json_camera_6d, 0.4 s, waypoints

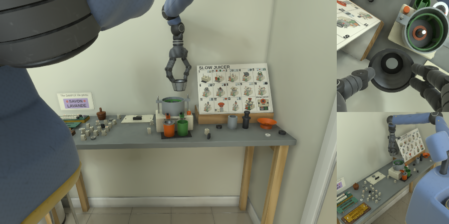R 62 -207 1064, 4 94 33, -90 18 -40, 68, tips 0 -46 177, 15 45 178, -15 44 178. Base. Camera 426, -4 -94 -33
{"arm": {"position": [0.062, -0.207, 1.064], "rotation": [0.440, 0.283, -0.852, -0.897, 0.183, -0.403], "gripper": 0.068, "thumb": [0.000, -0.046, 0.177], "index": [0.015, 0.045, 0.178], "middle": [-0.015, 0.044, 0.178]}, "base": [0.000, 0.000, 0.000]}

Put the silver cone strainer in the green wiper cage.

{"arm": {"position": [0.030, -0.187, 0.982], "rotation": [0.347, 0.300, -0.888, -0.937, 0.143, -0.318], "gripper": 0.053, "thumb": [0.000, -0.029, 0.174], "index": [0.015, 0.033, 0.176], "middle": [-0.015, 0.031, 0.177]}, "base": [0.000, 0.000, 0.000]}
